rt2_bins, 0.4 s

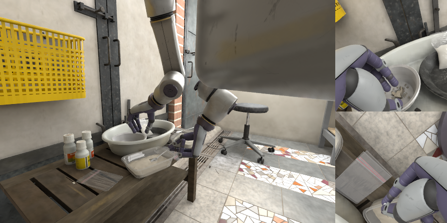R 521 181 491, 42 84 -33, -25 -25 -94, 0, tips 17 43 137, 23 54 138, 5 33 81, -11 28 71. L 612 292 544, 30 3 -95, -49 -85 -18, 22, tips 16 -32 137, 24 -70 138, 5 -70 137, -14 -71 134. Camera -32 275 739, 97 -13 -19, -13 -99 1

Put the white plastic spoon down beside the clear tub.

0 128 128 128 128 128 128 255 123 112 134 129 143 135 128 129 129 128 128 128 120 135 140 128 128 128 202 128 128 128 128 128 128 128 128 128 128 128 128
